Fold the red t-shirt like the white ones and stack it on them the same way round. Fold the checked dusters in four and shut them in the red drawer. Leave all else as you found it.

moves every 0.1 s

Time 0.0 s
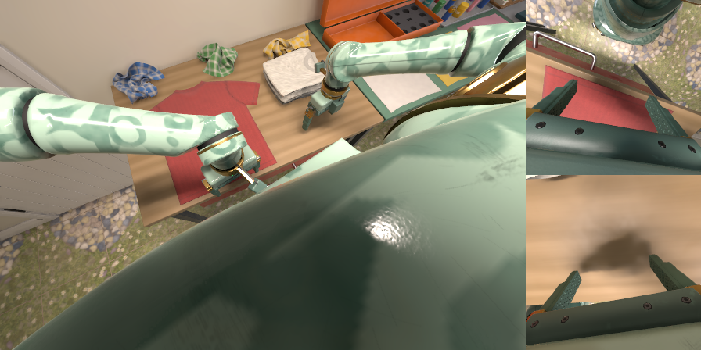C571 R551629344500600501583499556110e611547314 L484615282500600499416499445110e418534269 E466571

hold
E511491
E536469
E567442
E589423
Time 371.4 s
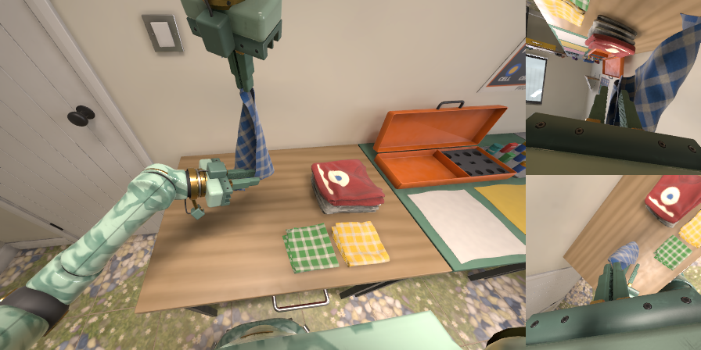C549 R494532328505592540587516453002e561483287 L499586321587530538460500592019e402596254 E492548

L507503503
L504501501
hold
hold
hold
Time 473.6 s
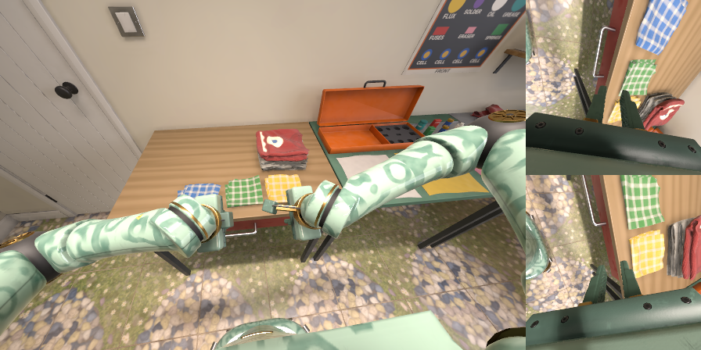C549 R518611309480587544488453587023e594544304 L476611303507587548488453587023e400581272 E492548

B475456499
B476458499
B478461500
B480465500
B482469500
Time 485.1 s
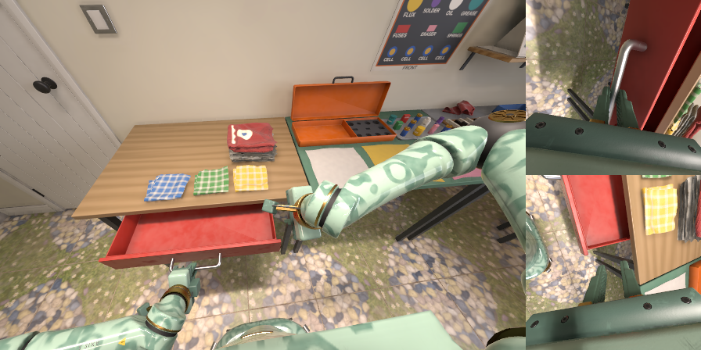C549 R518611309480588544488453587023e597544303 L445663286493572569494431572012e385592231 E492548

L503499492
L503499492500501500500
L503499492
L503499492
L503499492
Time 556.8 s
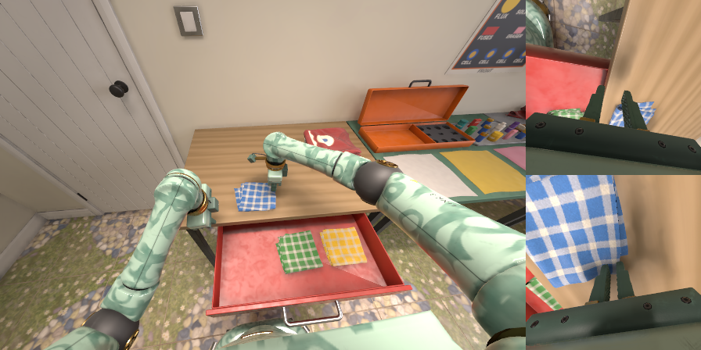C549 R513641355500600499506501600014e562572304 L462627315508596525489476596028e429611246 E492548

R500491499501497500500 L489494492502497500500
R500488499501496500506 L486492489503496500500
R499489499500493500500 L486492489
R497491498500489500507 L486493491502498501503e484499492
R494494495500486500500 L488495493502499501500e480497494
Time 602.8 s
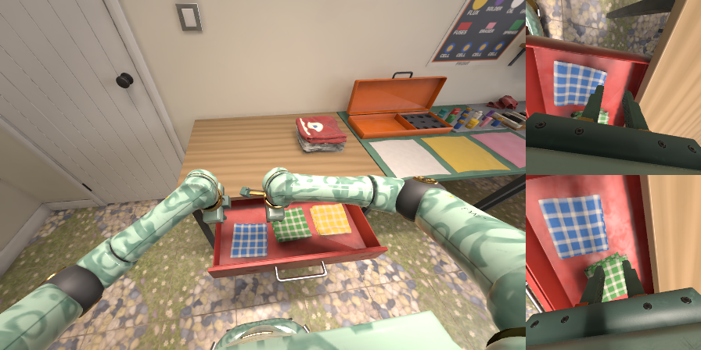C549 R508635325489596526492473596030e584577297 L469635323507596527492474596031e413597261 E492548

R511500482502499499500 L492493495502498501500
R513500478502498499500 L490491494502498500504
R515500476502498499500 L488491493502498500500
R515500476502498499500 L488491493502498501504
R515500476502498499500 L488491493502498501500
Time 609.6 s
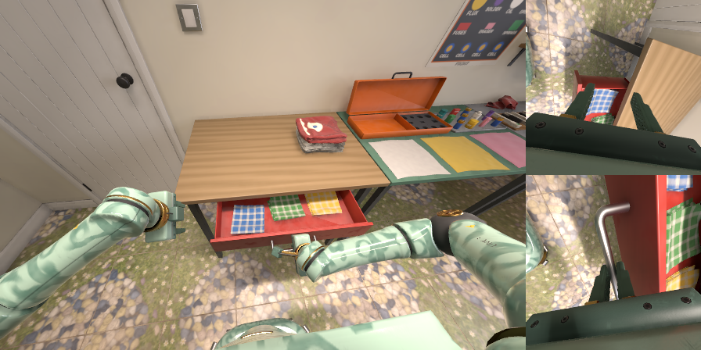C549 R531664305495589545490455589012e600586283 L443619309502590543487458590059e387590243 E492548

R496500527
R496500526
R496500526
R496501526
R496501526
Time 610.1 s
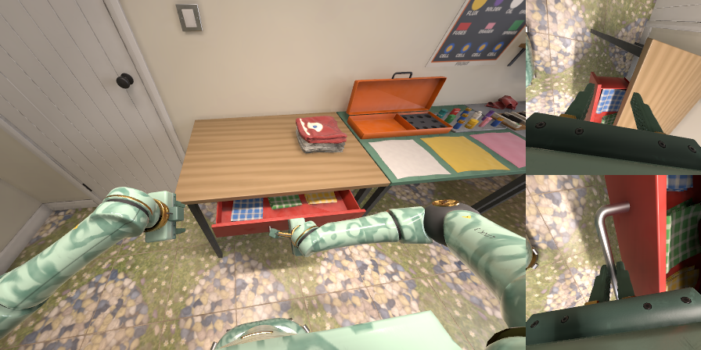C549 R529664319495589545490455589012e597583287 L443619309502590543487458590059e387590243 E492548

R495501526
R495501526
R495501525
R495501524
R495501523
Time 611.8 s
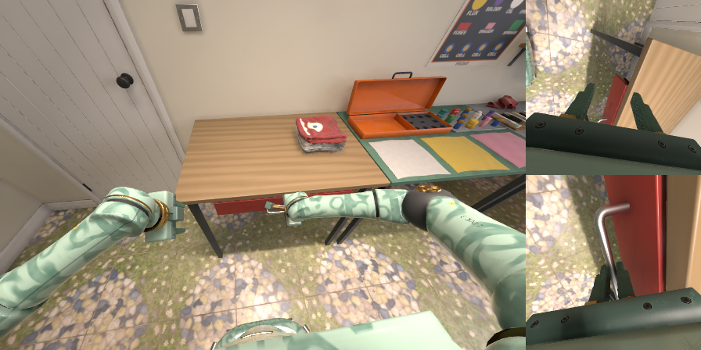C549 R527664343495589546490454588012e588580294 L443619309502590543487458590059e387590243 E492548

R497501505
R497501504
R497501504
R497501504
R497501503
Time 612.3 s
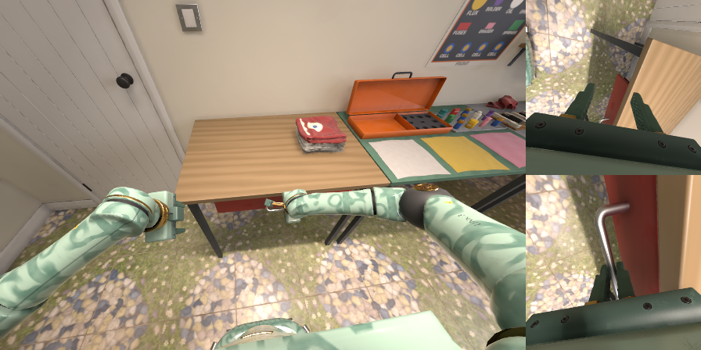C549 R527664345495589546490454588012e587580295 L443619309502590543487458590059e387590243 E492548

R498501503
R497501502
R497501503
R497501502
R497501502
R497501503
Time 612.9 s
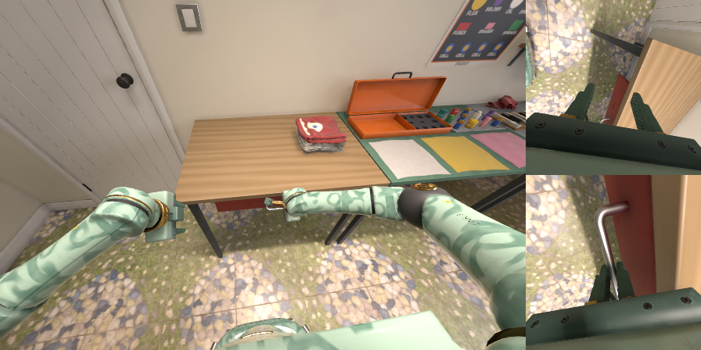C549 R527664346495589545490454588012e586580295 L443619309502590543487458590059e387590243 E492548

R497501504
R500500500500500500500
R499500500
hold
hold
hold
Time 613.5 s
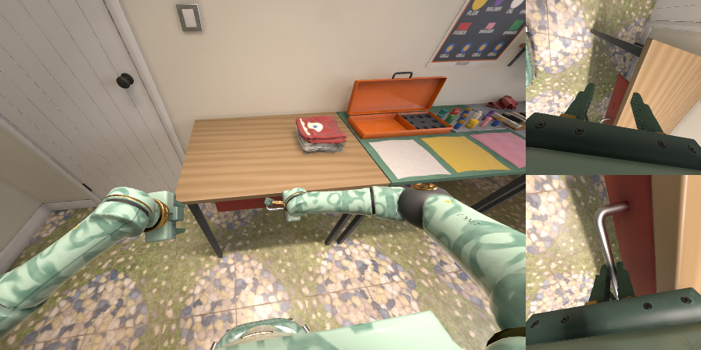C549 R527663346495589545490455589012e587580295 L443619309502590543487458590059e387590243 E492548

hold
R500500500
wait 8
R500500500500500500510
R500500500500500500503
R500500500500500500517
hold
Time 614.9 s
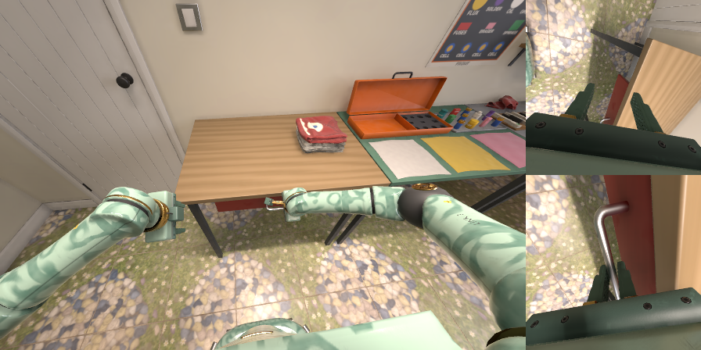C549 R527664346495589545490455589023e587580295 L443619309502590543487458590059e387590242 E492548

hold
hold
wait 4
R499495497
R499489495
R500483492
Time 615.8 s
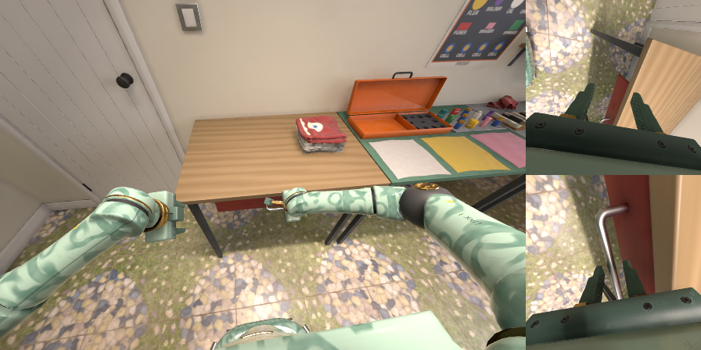C549 R526662345495589545490454588031e588579295 L443619309502590543487458590059e387590243 E492548

R501479489500500500503
R501478487
R502478486500500500507
R502478485
R502479485500500500505
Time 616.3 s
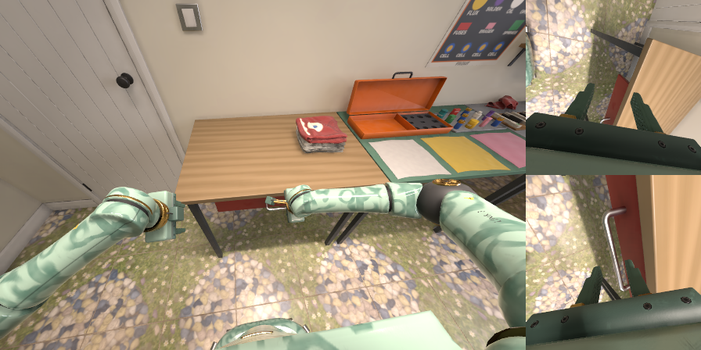C549 R527650338495589546490454588038e594575294 L443619309502590543487458590059e387590243 E492548

R502479484
R503479484500500500503
R505479485499499501500
R506479486499499501504
R508479487499498502500
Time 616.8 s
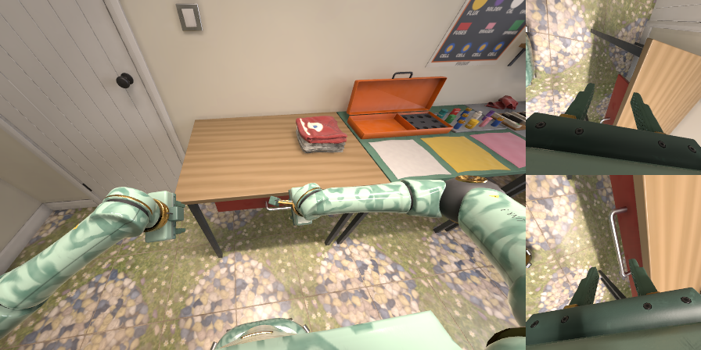C549 R529639330493589545490455589050e601571293 L443619309502590543487458590059e387590243 E492548

R509479488499498502503
R511479489498498502500
R512479490498498501503
R514480491498498501500e518483493
R515481492499499502503e519483491
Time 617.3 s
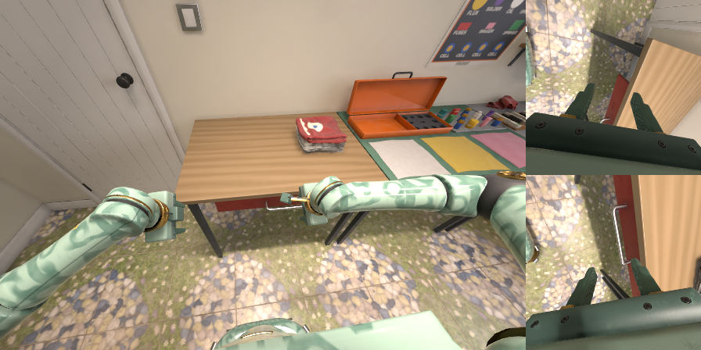C549 R535628325489590542488456589056e610564289 L443619309502590543487458590059e387590243 E492548

R516481493499499502500
R516482493499498502500
R514486495
R510490496499499501500
R506494498
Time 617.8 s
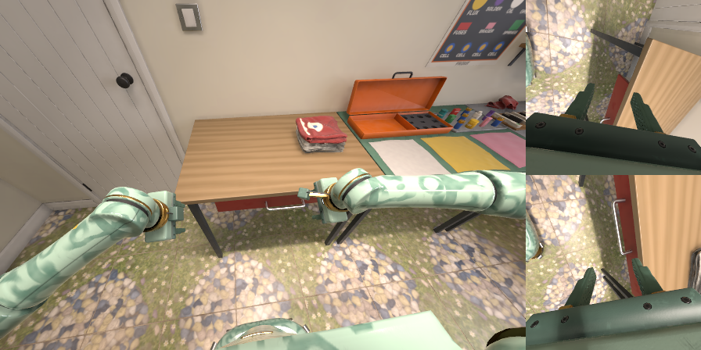C549 R542620322485590541487457589059e619557283 L443619309502590543487458590059e387590243 E492548

hold
R500500500
hold
hold
hold
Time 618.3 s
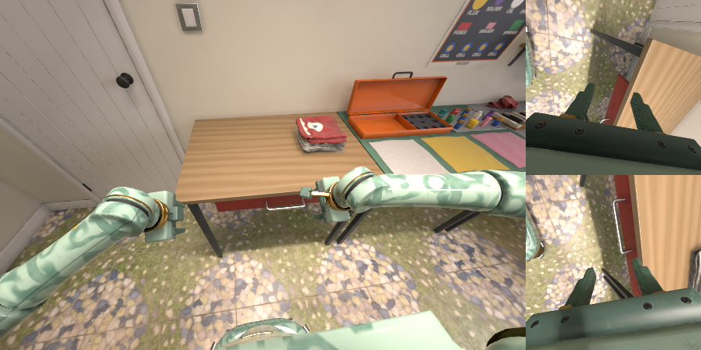C549 R543620322485590541487457590059e620556282 L443619309502590543487458590059e387590243 E492548

hold
hold
hold
hold
hold
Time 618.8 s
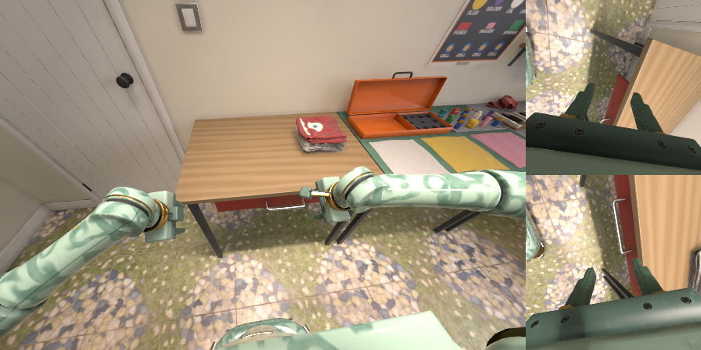C549 R543620322485590541487457590059e620557282 L443619309502590543487458590059e387590243 E492548

done
